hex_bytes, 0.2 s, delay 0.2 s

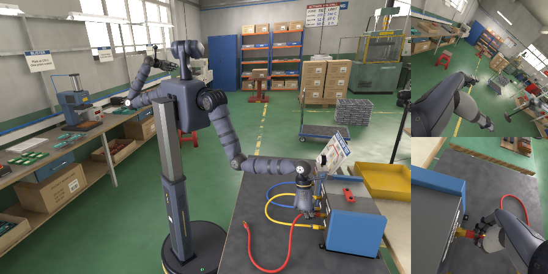R 429 741 815, 41 88 22, -45 41 -79, 3, tips 14 35 124, 24 55 125, 7 52 126, -10 42 56, -22 42 51. L -223 154 1770, 94 31 18, 20 -4 -98, 96, tips 15 12 123, 21 -106 124, 4 -106 125, -13 -107 122, -28 -104 102. Base. Camera 867, -2 38 92, 100 6 0

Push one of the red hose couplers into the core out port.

7FB8097FD800800800FFF800800800800800800800800800800800800800800800800802807800800800000800800800800800800800800800800800800800800800800800800
